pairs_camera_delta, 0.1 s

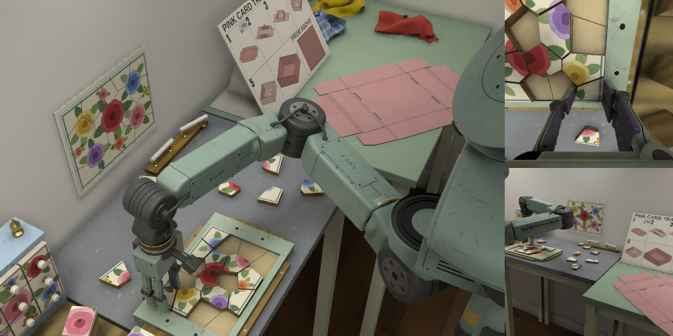R -168 240 1132, 0 74 68, -48 60 -64, 46. Base. Camera 976, -1 -74 -67

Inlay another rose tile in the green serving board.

grip=+21 | base forward=+0 left=+0 turn_left=+0.0
